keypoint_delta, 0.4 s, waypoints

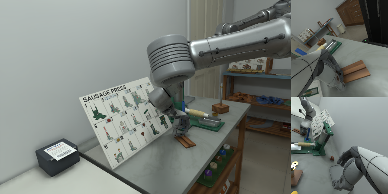R 392 180 1232, 0 100 -1, -100 0 -9, 53, tips 13 16 134, 26 85 135, 7 86 136, -11 44 71. L 139 444 794, 0 100 0, -84 0 -54, 7, tips 17 -33 122, 19 -65 123, 7 -47 74, -11 -43 66. Base. Camera 1202, -2 30 96, 100 7 0

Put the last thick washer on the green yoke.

R500500499495499501504500502t500501500i500500500m500500500r500500500 L499485500507500503495500495t500494498i500503500m500500499r500499499 B500500501
